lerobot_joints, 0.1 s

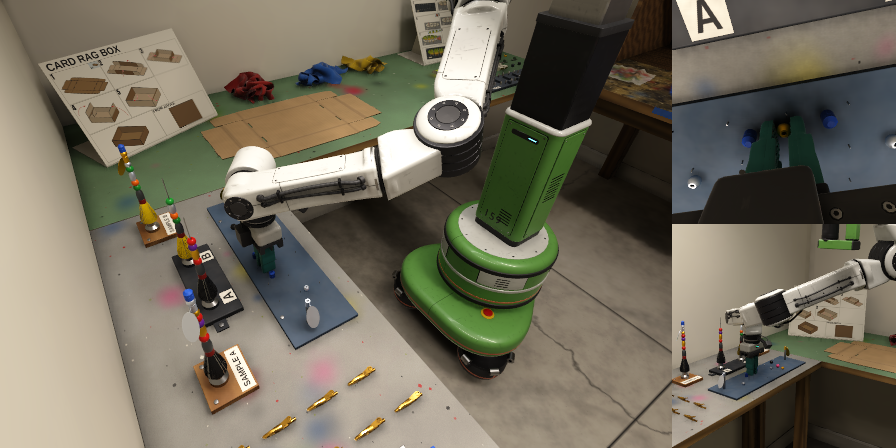R joints -45 68 100 77 -70 -75 -35, 835 9 842, 0 0 -100, 0 -100 0, 13. Torso joints 507. Base. Camera 1029 573 1447, -42 -63 -65, -84 55 0
{"j1.pos": -45.5, "j2.pos": 67.7, "j3.pos": 100.4, "j4.pos": 76.5, "j5.pos": -70.1, "j6.pos": -75.3, "j7.pos": -35.5, "grip.pos": 14, "t1.pos": 507.4, "forward.pos": 0.0, "left.pos": 0.0, "turn_left.pos": 0.0}

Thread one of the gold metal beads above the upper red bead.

{"j1.pos": -45.4, "j2.pos": 67.6, "j3.pos": 100.4, "j4.pos": 76.4, "j5.pos": -70.0, "j6.pos": -75.3, "j7.pos": -35.4, "grip.pos": 0, "t1.pos": 507.4, "forward.pos": -0.1, "left.pos": 0.1, "turn_left.pos": 0.0}
